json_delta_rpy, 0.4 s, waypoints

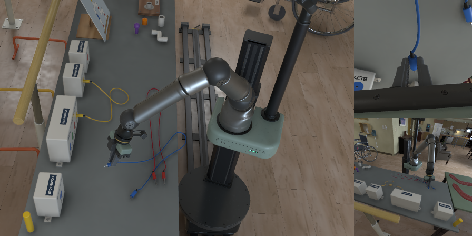R 473 -415 101, 23 -22 -95, 70 72 1, 13. Base. Camera 1485 14 1523, -68 -13 -72, -29 95 10

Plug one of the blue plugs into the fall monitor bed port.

{"arm": {"position": {"x": -54.7, "y": -126.7, "z": -12.3}, "rotation": {"roll": -0.6, "pitch": -0.1, "yaw": -24.6}, "grip": 0.00}, "base": {"forward": 0.0, "left": 0.1, "turn_left": 0.0}}
